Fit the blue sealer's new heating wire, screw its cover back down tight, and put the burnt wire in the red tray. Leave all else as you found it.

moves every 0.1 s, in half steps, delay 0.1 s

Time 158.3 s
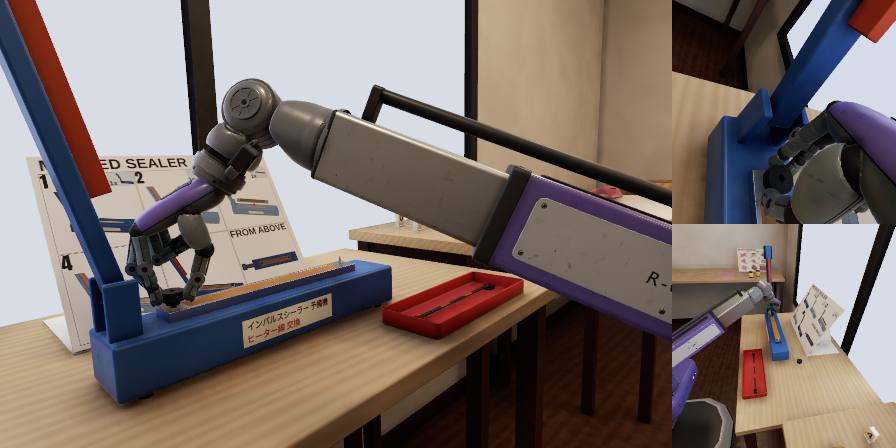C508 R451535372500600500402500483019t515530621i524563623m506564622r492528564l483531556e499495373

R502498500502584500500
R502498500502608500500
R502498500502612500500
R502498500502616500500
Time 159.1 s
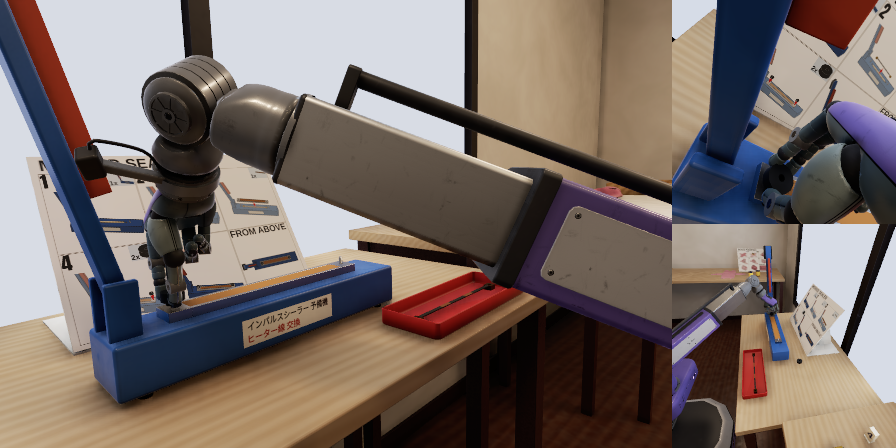C508 R450535372500600500458500591020t515529621i524563623m506565623r492528564l483531556e489495347

R502498500500440498500t500499500i500501500m500501500r499500500l499500500
R506498501500394498500i500501500m500501500r499500500l499500500
R504498501500384500500
R502498500498382502500l501500500
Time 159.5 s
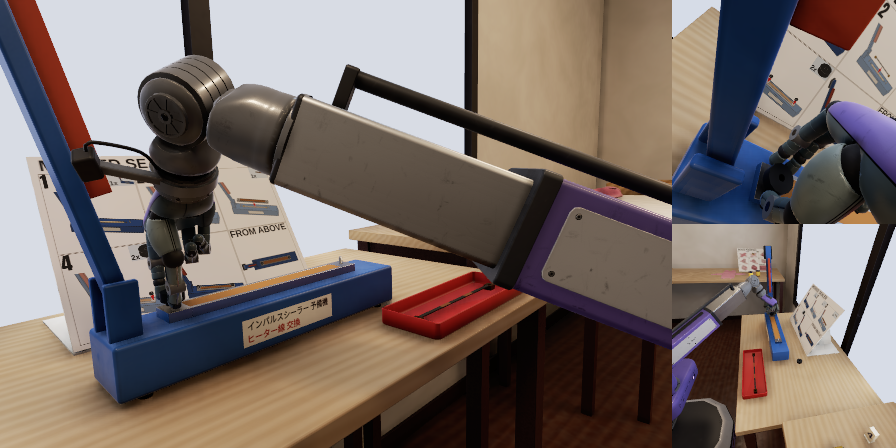C508 R451536372501600500441500581024t515527621i524566623m506566623r492528565l483531556e493495349

R502498500498382502500t500501501i499500500r499503513l500502515
R502496502498382502500t500504501
R502496502498398502500t500504500i499498500m500498500l499502512
R502496502500474502500t501511496i499493499m500494498r500501500l500501502
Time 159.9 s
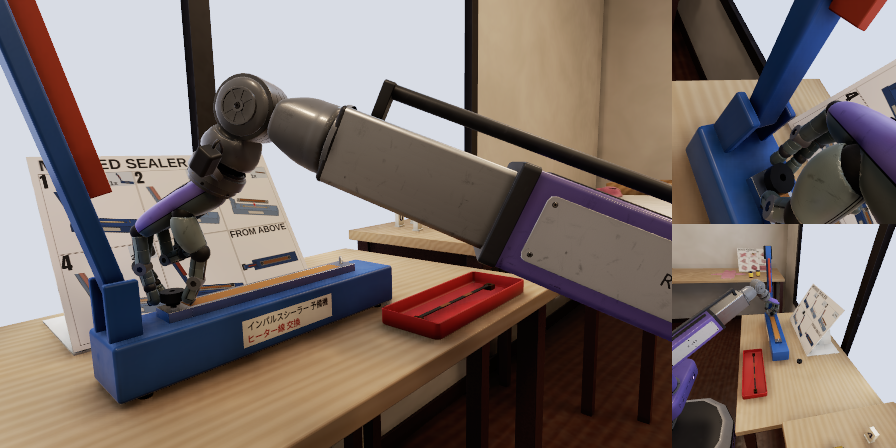C508 R451536372501600501401501511024t515528622i524567623m506567623r492530575l483531566e501495366

R502498500500560502500t502518493i499490498m500490497r500499496l501499496
R502498500500604502500t501516494m500492497
R500496500500614502500t502517494i499491498m500491497r500499496l502499496
R500496500500616500500t502518493i499491497m499491496r500499496l501500496
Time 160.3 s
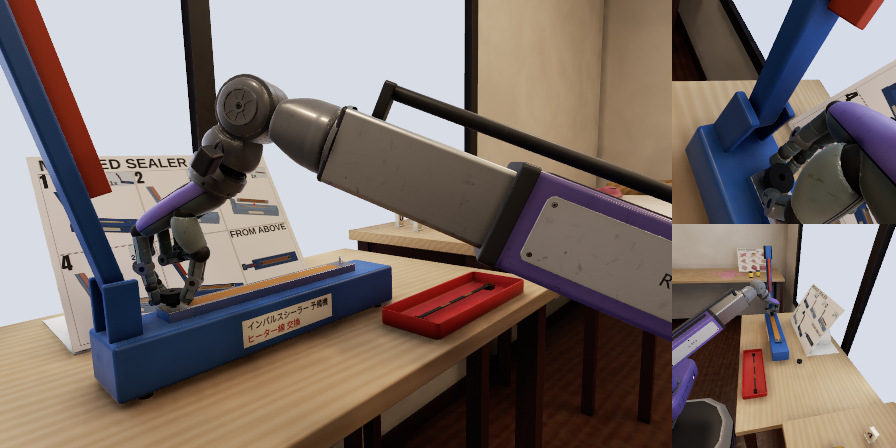C508 R451536372500600500405500530020t515530621i524565623m506565623r492531575l483531566e501496362

R502496500502618500500t502514495i499493498m500493497r500499497l501500498
R502496500502618500500t501505499i499498500m500498500r500500501l500500501
R502496500502602498500t500499500i500501500m500501500l499500502
R500496500500524498500m500501500l499500502
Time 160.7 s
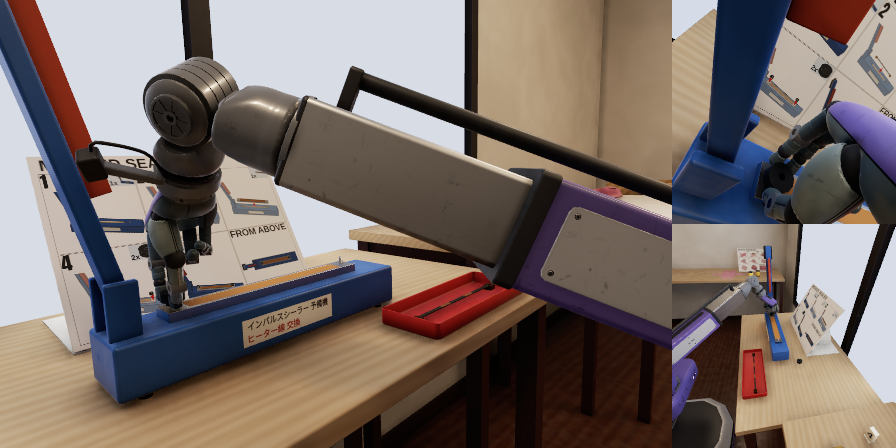C508 R451536372499600500458500591020t515530621i524565623m506565622r492530572l483531563e490495346

R502498502500440498500t500499500i500501500m500501500
R504498503500394500500t501499500m500501500l500500501
R502496500500382500500t500500499
R502496500500382500500
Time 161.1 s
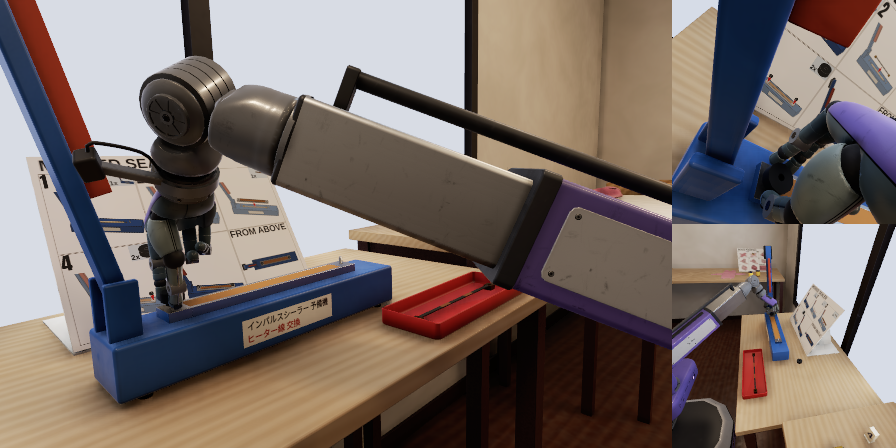C508 R451536372500600500441500580024t515527622i524566623m506567623r492530574l482531565e493495349

R502498500498384502500t499500500i500497499m500498500r500501504l500502506
R502498502498384502500t500499501
R502496502498398502500t501506499i499493499m500496499r500501502l500501504
R502496502498474502500t502515495i498490498m500494497r500499496l501500497
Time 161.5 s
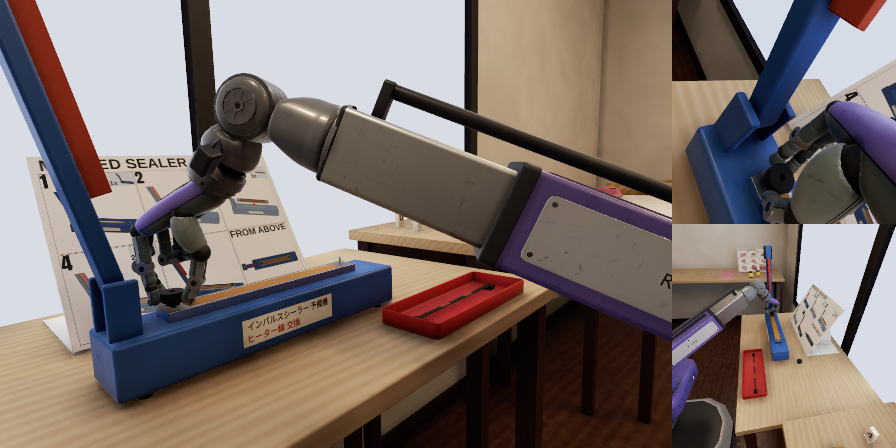C508 R451536372501600501401501510024t515527622i524565623m506567623r492531577l482532569e501495366

R502498500498558502500t502521493i498487497m500491496
R502498498500604500500t502519493m500493497l502499496
R500498498502616500500t503519494i498487497m500492498r500499496l501499496
R500498500502618500500r500499496l501499496
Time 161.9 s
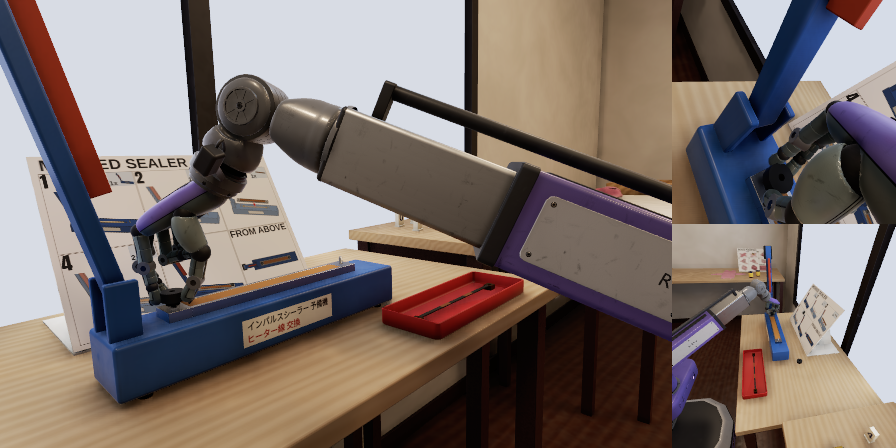C508 R451536372501600500404501529019t513530621i524564623m506564622r492530574l483532566e501495362

R502496500502618500500t503514496i498490498m499494498r500499497l501500498
R502498500502616500500t501505499i499497500m500498499r500500501l500500501
R502498500502604500500t500500499i500501500m500501500r500501503
R502498500500526498500i500502500l500500502
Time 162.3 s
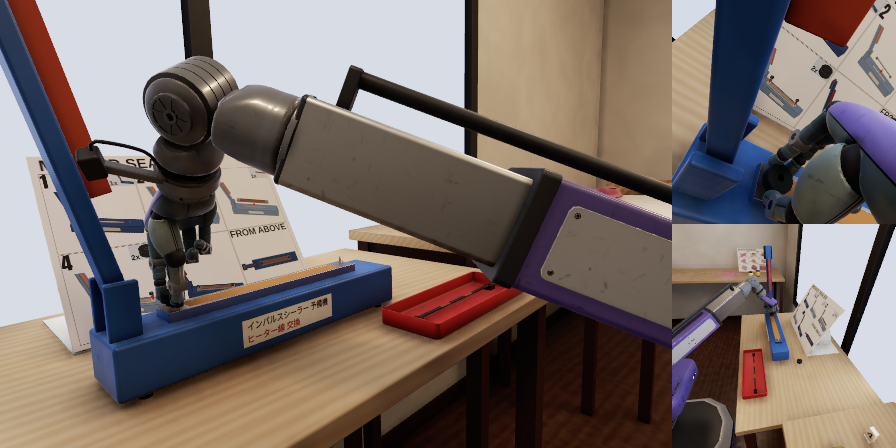C508 R451536372500600500457500590020t513529622i524563623m506564622r492529572l484531563e489495347

R502498500500440498500t501500500m500501500l500501502
R504498501500394500500t501500500i500502500m500501500
R502498498500384500500i500500499m500501499
R500498500500382500500
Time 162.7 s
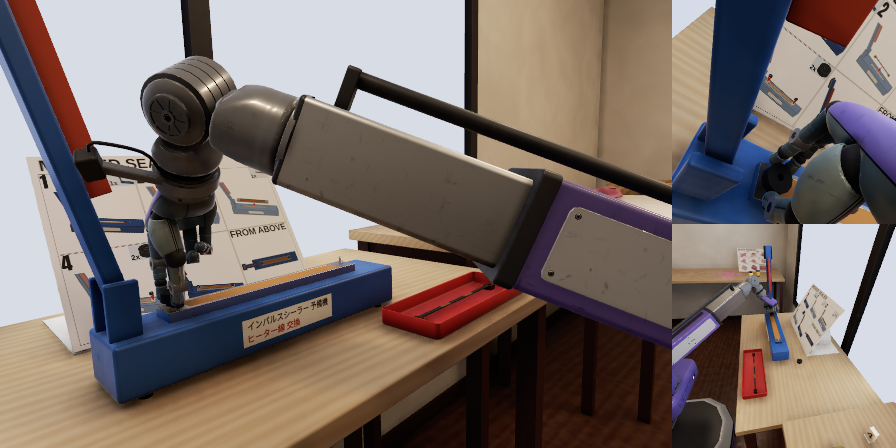C508 R451536372500600500441500581024t514528621i524566623m506566622r492530574l483531565e493495349

R500496500498382502500t501500500i499497499m500501500r499501503l499501506
R502496502498382502500t502508498i499493499m500497500r499501502l499501504
R502496502497396504500t503515496i498490499m500493499r500500498l500500501
R502496502500476502500t503520493i498488498m499490497r500499496l501499496
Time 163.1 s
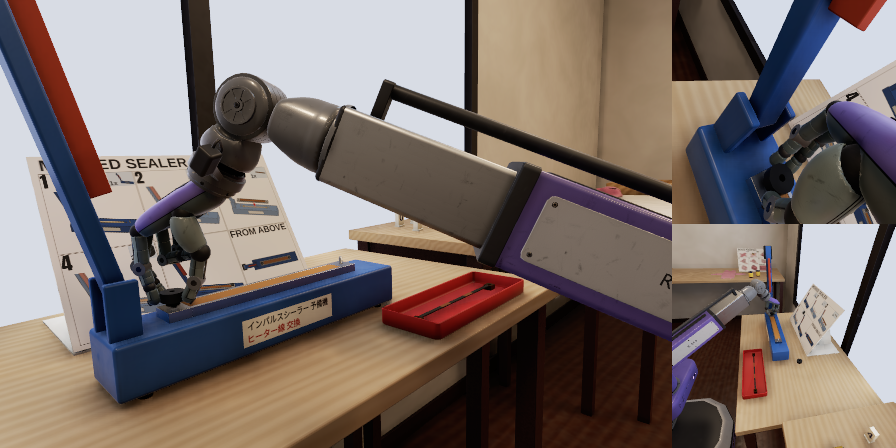C508 R451536372501600501400501510023t514528621i524565623m506567622r491531577l482532569e501495367

R502498500500560502500t501519493i498488497
R502498500500606500500t501520493i498488497m499492497r500499496l502500496
R502498500500614500500m500491497r500499496l501500496
R502498500500616500500r500499496l501500496
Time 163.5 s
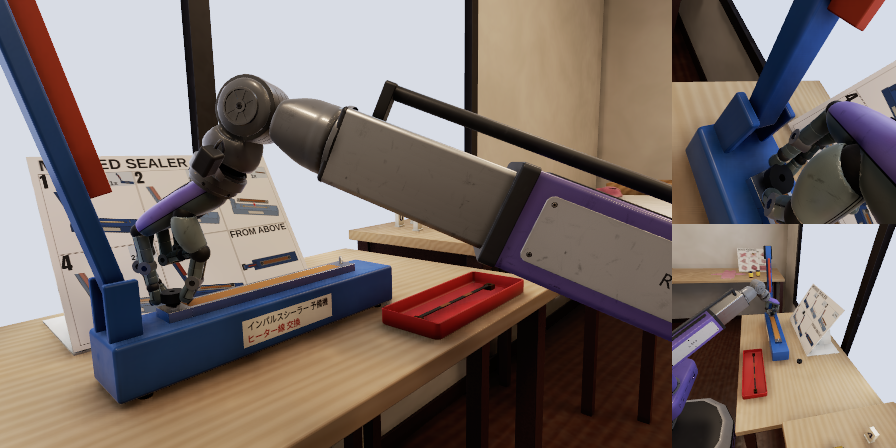C508 R451536372500600500405500530019t515530621i524563623m506565622r492530573l483531564e501496362

R502498500502614500500t501515496i499491498m500493498l501500498
R502498502502610500500t500505499i500497499m500497499r500500501l500500501
R502498502502596500500t500499500i499500500m499500500r500501502l500500502
R502498500500560500500i499501500m499501500
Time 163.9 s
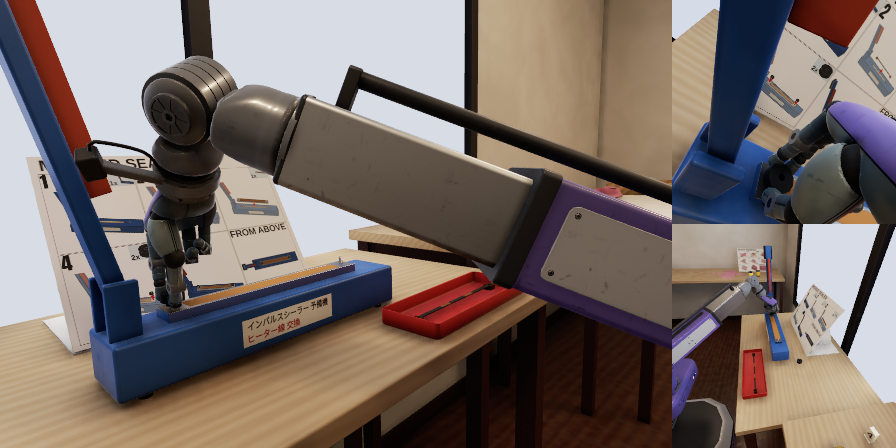C508 R451536372500600500457500590020t515530622i524563623m506566623r492529570l484531561e489495347

R502498500t500499499l500500502
Ri500501500m500501500
Rt500498500i500502500m500502500
R502498500500494498500t500498500
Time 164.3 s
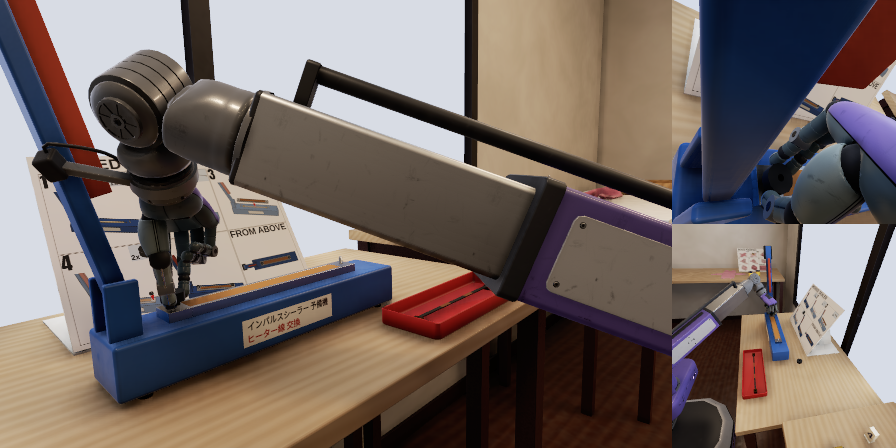C508 R451536372500600500482500598024t515528621i524565623m505567623r492530573l483531563e483495344

R502498500500460500500t500499500i500502500m500501500
R502498500500422500500i500501500
R504498503500398500500i500503500r500500502l500500502
R502496500500388502500t501501501i500501500m501500500r500501505l499501507
